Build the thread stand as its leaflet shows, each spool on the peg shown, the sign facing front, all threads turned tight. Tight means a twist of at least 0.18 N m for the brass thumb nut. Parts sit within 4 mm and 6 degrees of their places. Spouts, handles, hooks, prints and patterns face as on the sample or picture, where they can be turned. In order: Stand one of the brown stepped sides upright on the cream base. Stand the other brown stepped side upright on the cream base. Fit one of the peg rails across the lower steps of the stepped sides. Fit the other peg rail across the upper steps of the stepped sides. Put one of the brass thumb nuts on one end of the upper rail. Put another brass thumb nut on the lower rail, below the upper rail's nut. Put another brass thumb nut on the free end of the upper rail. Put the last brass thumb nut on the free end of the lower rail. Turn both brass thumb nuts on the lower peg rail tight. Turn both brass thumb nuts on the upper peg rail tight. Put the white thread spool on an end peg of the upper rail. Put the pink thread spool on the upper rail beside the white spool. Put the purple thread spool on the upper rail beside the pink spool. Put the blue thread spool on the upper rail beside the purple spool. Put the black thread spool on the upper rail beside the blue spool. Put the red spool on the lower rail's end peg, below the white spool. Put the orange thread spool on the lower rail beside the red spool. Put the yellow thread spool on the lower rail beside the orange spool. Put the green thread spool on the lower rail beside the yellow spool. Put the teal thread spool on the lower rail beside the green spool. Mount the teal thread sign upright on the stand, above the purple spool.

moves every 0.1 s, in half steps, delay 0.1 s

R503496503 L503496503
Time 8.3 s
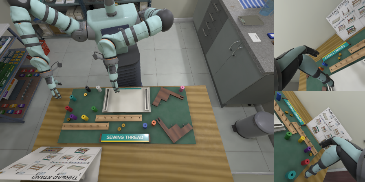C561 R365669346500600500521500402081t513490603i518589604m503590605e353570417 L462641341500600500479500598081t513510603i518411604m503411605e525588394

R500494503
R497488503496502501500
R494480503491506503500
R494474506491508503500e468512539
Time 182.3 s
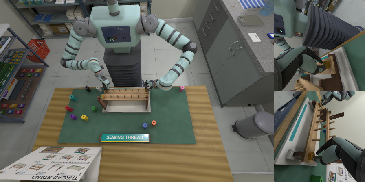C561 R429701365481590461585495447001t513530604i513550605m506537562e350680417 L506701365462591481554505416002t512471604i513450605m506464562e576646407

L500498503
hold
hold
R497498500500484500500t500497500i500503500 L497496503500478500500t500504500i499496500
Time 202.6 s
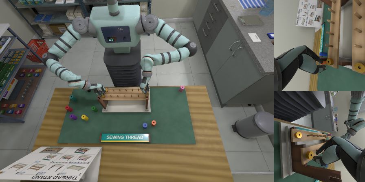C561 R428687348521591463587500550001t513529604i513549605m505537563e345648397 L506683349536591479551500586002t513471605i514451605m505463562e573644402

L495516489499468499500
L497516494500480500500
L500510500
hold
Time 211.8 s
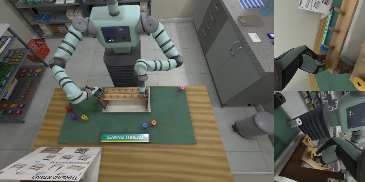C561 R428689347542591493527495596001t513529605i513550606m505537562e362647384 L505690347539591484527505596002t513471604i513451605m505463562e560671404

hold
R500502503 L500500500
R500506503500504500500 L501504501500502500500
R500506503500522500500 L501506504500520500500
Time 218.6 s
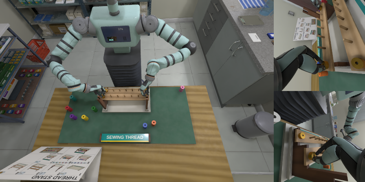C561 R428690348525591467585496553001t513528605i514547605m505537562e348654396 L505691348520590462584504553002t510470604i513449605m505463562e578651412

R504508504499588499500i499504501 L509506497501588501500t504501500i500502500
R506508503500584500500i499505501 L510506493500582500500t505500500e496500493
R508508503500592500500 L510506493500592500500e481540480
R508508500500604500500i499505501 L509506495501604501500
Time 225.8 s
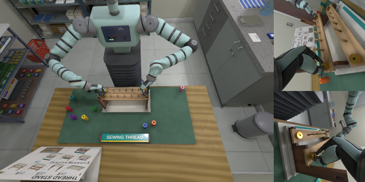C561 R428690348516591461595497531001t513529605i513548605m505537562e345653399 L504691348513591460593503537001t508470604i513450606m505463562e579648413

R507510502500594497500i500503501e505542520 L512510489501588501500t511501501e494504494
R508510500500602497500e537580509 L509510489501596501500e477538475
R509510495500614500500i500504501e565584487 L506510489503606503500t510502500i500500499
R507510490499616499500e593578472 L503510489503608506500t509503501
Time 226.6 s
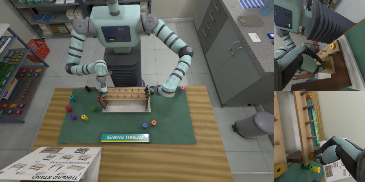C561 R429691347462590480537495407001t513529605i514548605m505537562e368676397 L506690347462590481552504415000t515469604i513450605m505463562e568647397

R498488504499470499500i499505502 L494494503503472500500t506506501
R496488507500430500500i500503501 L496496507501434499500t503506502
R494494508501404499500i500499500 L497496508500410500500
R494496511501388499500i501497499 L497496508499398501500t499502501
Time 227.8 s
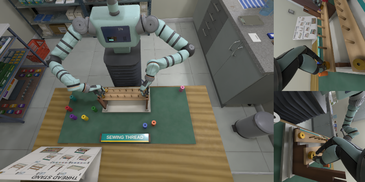C561 R428690347531591472574496567002t513529605i514550606m505537562e348653397 L505690347526591468571504570003t513472605i513450606m505463562e576655412

R499498499500416500500 L497496494499422499500t500499500
R499500499499442501500 L499498499497446497500
R501498501499472501500 L500498503499472496500
L500498503500492497500
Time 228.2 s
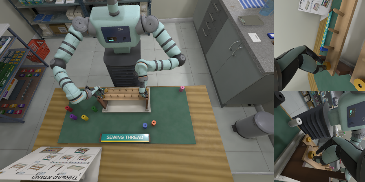C561 R428690347542590493527495596002t513529605i514550606m505537562e362649385 L504690346539591484528506596001t512471605i513450606m505463562e563666403

hold
L500498503
R499498501
hold
L501498501
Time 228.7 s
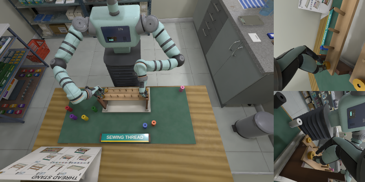C561 R428689347542590493526496596002t513529605i514550606m505537562e363649384 L505690346540590484526505596001t513471605i513450606m505463562e561667402

hold
R500498503 L501498504
hold
Lt500501500
hold
R501500501 L501500501
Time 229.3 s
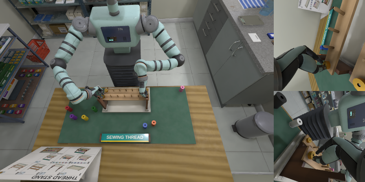C561 R428690347542590493526495596002t513529605i514550606m505537562e363649384 L505690346540590484526505596001t513470605i513450606m505463562e561667402

R501504501500502500500 L503504503t500502500
R501506504500518500500 L503506503500516500500
R501506504500538500500 L504510504500536500500
R503504506501562501500 L506512506501558501500
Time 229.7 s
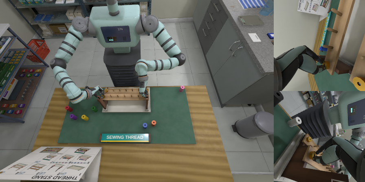C561 R428691347541590489536495593002t512529605i514550606m505537562e361650385 L505691346538590481535505594001t511470604i513450606m505463562e563666403

R504504507501586501500i499500500 L507510504501580501500t503503501
R506504506500598500500 L510510504500592500500t505504501
R506504503499604501500 L510510504501598501500t506504501i500500499
R507504502500602500500t503500500 L510508502501596501500
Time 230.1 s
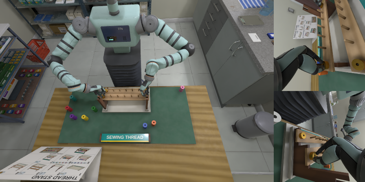C561 R428691348524591466585497552002t511529604i513550605m505537562e349655396 L505691348522590463582503557000t509469603i513450606m505463562e576654412

R507504502499598499500t503500500 L511508497500590503500t507505502i500501499e518448507
R508506503499598499500 L511508495500590503500t506503501i500503499e500482492
R508506500499600499500t503500500 L510508493501594501500t504497500i501507498m500501499e485518478
R509504497500602497500 L507508493500596503500m500501498e470532460
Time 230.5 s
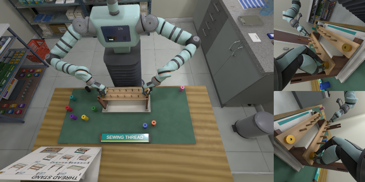C561 R428691348494590458598497479002t511529604i513550606m505537562e343656402 L506691348493591458599503490000t510469603i513449605m505463562e581642414

R509504495499602499500t504499500 L506508492501594504500
R506500494499590499500e581562475 L503504492500582503500m500500498
R504496496499570499500 L500500492501564501500
R501492499499530501500 L496496496500528500500
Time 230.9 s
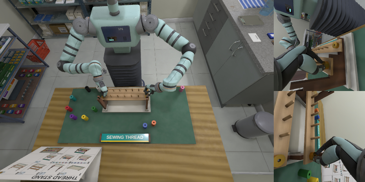C561 R429691347469591471561495421002t512528604i513549605m505537562e357668398 L507691347467590472573505432000t512469603i513450605m505464560e574647404

R500486503499484501500 L494492500500486500500t501498499m500500499
R497488508500446500500t503503500 L493490507500450500500t500497499i500503499m500500499
R493492510500420500500t501504500 L493492510499424499500t500496499i500504499m500500498
R491496508500402500500t498502500 L494496508500410497500i501504499m500500498
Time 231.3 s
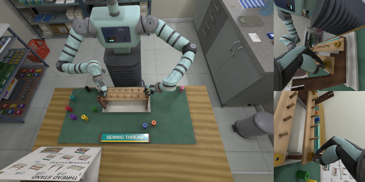C561 R429690347475590466575496434003t515528605i513550606m505537562e356667398 L506690346474591467585505447000t513466603i514456603m506463559e575646405

R491498505503396500500 L494498506500406500500t500502501i500497501m500500503
R490498501501400499500e463444508 L494498503499408501500t500505502i499494502m500501503
R490496496500406497500e487466495 L491498503499412501500
R492496494501406499500e513488479 L490498501500414500500m500500502e490544501
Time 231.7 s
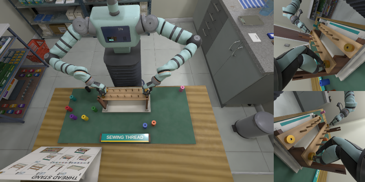C561 R428690348504591458600497504001t513530605i513550606m505537562e342654402 L506690347503591458599504514000t513469604i514453605m506464561e582640414

R493496496501400499500 L493498498500410500500e473576487
R497496497503396497500 L496494496497404500500
R499496499501398499500 L496494496497402500500
R497498497500408500500 L497498497497412500500
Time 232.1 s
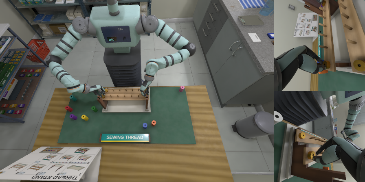C561 R428689347533591474570495572001t513530605i513550606m505537562e349652395 L505690347528591469567504574001t513471605i513451605m506464562e577652411

R497506497500424500500 L497504497499430499500
R500510500501454501500 L497508500500460497500
R501508504500502503500 L498508504500502497500
R500506508500544503500 L501508507500540497500
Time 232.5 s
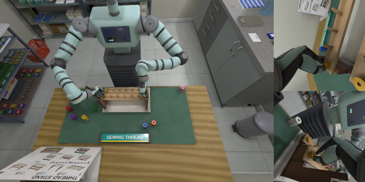C561 R428691347542590491532495595001t513530605i513549605m505537562e361650385 L505691346538591482532505595002t511472605i513451605m506464562e565662402

R500506508500576503500i500501500 L504508507501568499500
R503504506499594501500t501500500 L506506506501588499500
R504504504500602500500 L508508506501596499500
R504504504500604500500t503500500 L508508506501596501500t503500500
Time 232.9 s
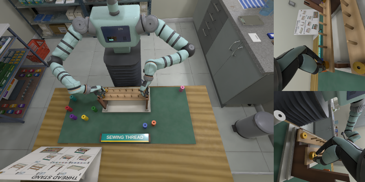C561 R428691348528591469580496560002t511529604i513549605m505537562e350654394 L505691347524590465577504564002t511471604i513450606m506464562e576653410

R504504504500596500500 L508506503501590501500t504500500
R506504503499590499500t504500500 L510506499501584501500
R506504503499592499500 L510506496503584500500
R507504502500598497500 L507506496500590500500t504500500
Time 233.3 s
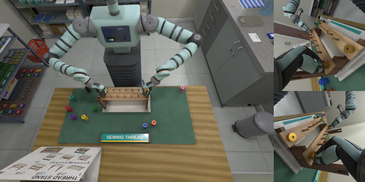C561 R428691348500590457600497493002t511529604i513550605m505537562e342653402 L506691347498591458600504503001t512470604i513449606m506464562e582638413

R509504497500602497500t504500500 L506506494500594503500t504501500i500502499
R507502496499600499500 L506504494500592503500
R507500496496586498500t505500500 L503502494501580501500
R506496497496566498500 L502498496501560501500i500502500
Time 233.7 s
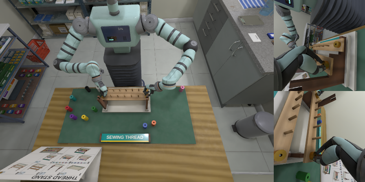C561 R429691347472590468569496428002t511528604i513550605m505537562e353664398 L506691347471590469580505440002t512471604i513449605m506464562e576643406

R501490501499524499500i500501501 L499492499500520500500t504500501
R498486504500478500500t505502500 L497488503500478500500
R496488507500440500500t503503500 L496488507500444500500t502501501i501503499
R494492508500414500500 L494492508500422500500t499501500
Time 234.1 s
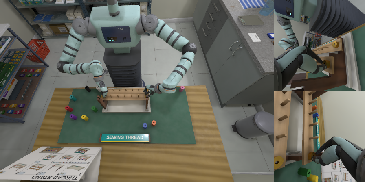C561 R429690347470590469566496425003t516528605i513550606m505537562e358667396 L506690346470591470578505437001t516471605i513451605m506464562e573644402

R494496508501400499500t498501500i500499499e427444531 L494496506499410499500t497500500i500499500
R491498505501396499500t497500500e446442521 L494498503499404499500
R490498498500404497500t497499500e467448506 L493498501499410501500
R490496496500412497500t498499500e493466493 L491496503499420501500t499500500e504504510
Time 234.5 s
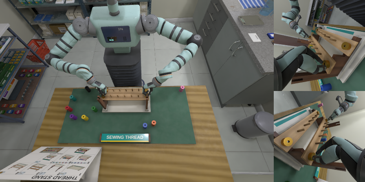C561 R429690348498590457599497490001t514530604i513549605m505537562e343655402 L506690347498591458600503501001t513471605i513451605m506464562e581638412

R493496496501412499500e515490481 L491498503499420501500e493546501
R496496496501406499500 L496496498499410501500e478568485
R497496500501398499500 L496496496499404501500
R497496500501398499500 L497496494497404500500
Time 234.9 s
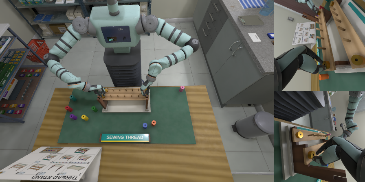C561 R428690347526591467582496556001t513529604i513549605m505537562e345651398 L505690347522591465579504561001t513471605i513451605m506464562e580644412

R497500497501406499500 L497496494497412497500
R499506496500424500500 L497502497497430497500
R500508500500456503500 L497508500499460499500
R500506506500502503500 L501510504500502497500
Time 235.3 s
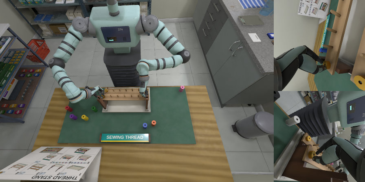C561 R428691347542590490533495594001t513529604i513549605m505537562e359649386 L505690346537591481533506594002t511471605i513451605m506464562e568657402

R501506507500544503500 L504510507501540499500
R501506507500576503500i500502501 L506510506501568499500t504500500
R503506506500594503500 L508510503501586499500
R504508504499602501500i499504502 L510510502501596499500t506502501
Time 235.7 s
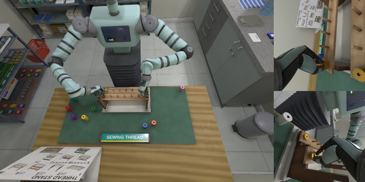C561 R428691348534591475567496574001t513529605i514547604m505537562e354652391 L504691347530590470563505577000t509469604i513450605m506464562e573653406

R504508504500602500500 L510510502503596500500
R506508503501592499500i499505502 L511508497501586501500t507502501
R507508502501584499500 L510508493500578503500t509503501i500501500
R507510502500586500500i499505501 L512508489501580501500e497502494
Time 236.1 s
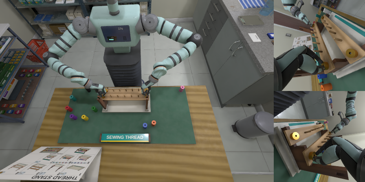C561 R428691348508591458599497511001t513529605i513547605m505537562e343651401 L505691348505591458598503520000t509470604i513450605m506464562e581637413

R508510500500594500500i499506501 L510510490501586501500t509503501
R510510496500598497500 L507508493501592504500t508504502
R509508495500600497500i499506501 L506508492501594504500t509504502
R506502494499590499500 L502504490501582504500
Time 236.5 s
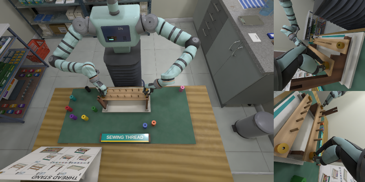C561 R429691348479590463582496444001t513529605i513548605m505537562e347659400 L506691348478591464590504456000t512470604i513451605m506464562e579640409

R506494494499570499500 L500496492501564501500
R504490496499544499500 L500496494501542501500
Ri500503501 L500496497501518501500t504505501
Ri501498500 L499498501
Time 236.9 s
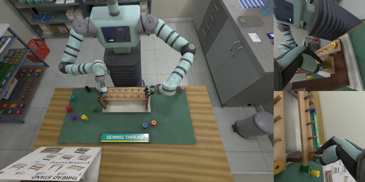C561 R429690347465590475550495414005t513528605i513553606m505537562e361668394 L506690347465591476565505424000t517469604i513451605m506464562e571643400

Ri501496499 Lt497502501
Lt496500500
Lt495498500
Lt496498499
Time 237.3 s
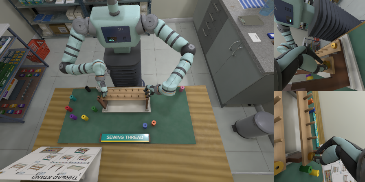C561 R429690347465590475550495414002t513529604i514550605m505537562e362668394 L506690347465591477564505423003t516473605i513451605m506464562e571643399

L497496503
R498498504
hold
L499496501
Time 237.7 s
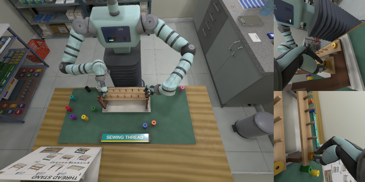C561 R429690347465590475550495414002t513529604i514550605m505537562e362668394 L506690347464591477564505423002t513471605i513451605m506464562e571643399

hold
R499496501500496500500 L499498501500496500500
R497496503500478500500 L497496503500480500500
R494496506500456500500 L496494504499458499500
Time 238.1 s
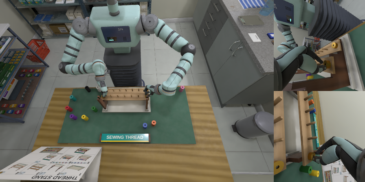C561 R429690347466590473553495415002t513529604i514550605m505537562e362668394 L506690346465591476567506426002t513471605i513451605m506464562e571643399

R493496507500430500500 L496496507499434499500e539484546
R493496507503410500500e423448535 L494496506500416500500e543472550
R493498507503400500500 L494498506500410500500
R490498504501400499500 L496500504499410499500
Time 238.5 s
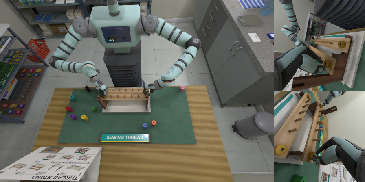C561 R429690348484591460591497458002t513529604i514550605m505537562e348659400 L506690347484591461595504470002t513471605i513451605m506464562e579639408

R490496498500408497500 L493498504500416500500
R493496496500416497500 L490496504500424503500e501516507
R493498496501414499500 L492498500499422501500e492560500
R496496498501406499500 L494498497499410499500
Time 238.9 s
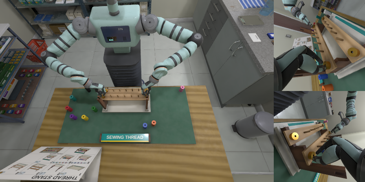C561 R428690348513591460597497525002t513529604i514550605m505537562e341648401 L505690347510591460595504531002t513471605i513451605m506464562e582636413

R497494500501398499500 L496496496497404500500
R497496497501398499500 L497494494497404500500
R497500497501408499500 L499498496499414499500
R499506499500428500500 L497504497497432497500
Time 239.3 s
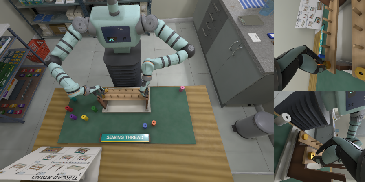C561 R428690347538590481554495584002t513529604i514550605m505537562e352649391 L505690346533591475552505585002t513471605i513451605m506464562e574650406

R500508500500460503500 L499508501497462497500
R501506504500504503500 L500508506500502497500
R501506507500546503500 L503508506501536499500
R503504509499576501500 L506508506501560499500t504500500
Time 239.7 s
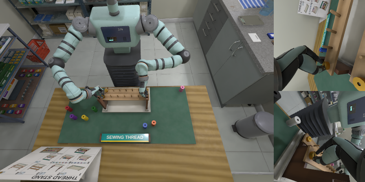C561 R428691347541590487540495591002t512529604i514550605m505537562e360648386 L504691346537591479538506592001t510471604i513451605m506464562e567656400

R504504507499592501500 L507508504501574499500
R504504504499600501500i499501500 L508508503501580499500t505501501
R503504503500602500500t503501500i499501501 L510508502500582500500t506501501
R504504502500598500500 L510508499501580501500t506502501
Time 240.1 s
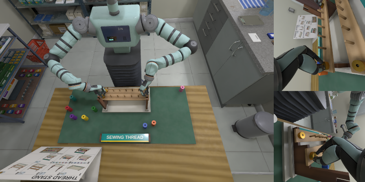C561 R428691348521591463590497544002t511529604i513550605m505537562e346651397 L504691348522590463581504559000t510470604i513451605m506464562e578646409

R507504502500594497500t503500500 L509508497501578501500
R508506503500592497500 L509508495501574501500t507503502
R508506500500590497500e527558499 L510508490500570500500
R507504496499592499500t503500500i500499499 L507508490501572501500t507503502
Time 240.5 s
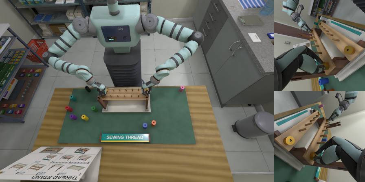C561 R428691348492591458597497475002t512530604i513550606m505537562e342651401 L505691348499591458600504505000t511469604i513451605m506464562e581633412

R506502494499592499500 L504508493501574504500t507504501
R506500494497578497500t503499501i500498499 L503504494501564504500t507504501
R504494496496556498500 L502502496500544503500t506505501
R500490500499514499500t503499501 L497496497500510500500
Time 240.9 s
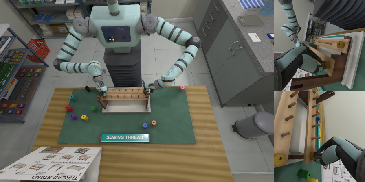C561 R429691348470590469565495424002t512529604i513550605m505537562e354663396 L506691347478590463591505458000t514469604i513451605m506464562e578638408

R496486504500470500500 L496492501500476500500
R494488508500436500500t502501500 L496494504500450500500t502506501
R494494508500416500500t499501499i500501500 L496496504500432500500t499503501
R493496507501410499500t498501499 L496496504500428500500t496499500
